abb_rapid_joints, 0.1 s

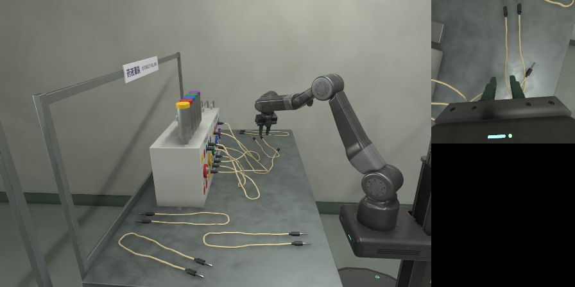R joints 40 44 58 -12 61 35, 508 -513 128, 11 -33 -94, -94 -33 0, 30. Torso joints 341. Base. Camera 547 1106 686, 14 -92 -36, -99 -13 -5
MoveAbsJ [40.1,43.5,58.1,-11.7,61.2,34.7], vmax, fine, tool0;
g_MoveTo 29.6;
Set_torso [340.7];
Set_base [0.0,0.0,0.0];

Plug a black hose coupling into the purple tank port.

MoveAbsJ [42.0,44.6,56.4,-13.3,66.5,47.6], vmax, fine, tool0;
Set_base [-0.2,0.0,0.0];
